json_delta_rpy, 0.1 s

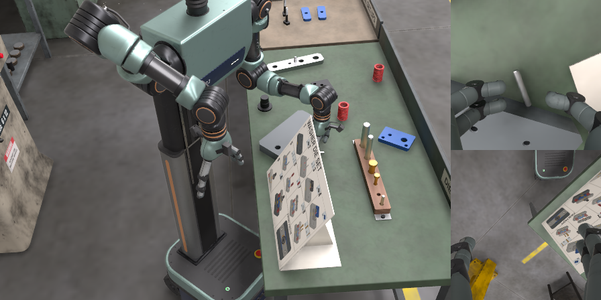R 397 -333 1360, 0 0 -100, 0 100 0, 126, tips 0 -75 146, 12 74 147, -12 74 147. L 347 255 968, -1 0 -100, 23 -97 0, 44, tips 0 31 129, 12 -30 131, -12 -30 130. Base. Camera 1060 -987 2358, -50 51 -70, 76 64 -7

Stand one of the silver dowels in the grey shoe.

{"left": {"position": {"x": 0.4, "y": 0.8, "z": -3.8}, "rotation": {"roll": -0.1, "pitch": -0.3, "yaw": 0.3}}}
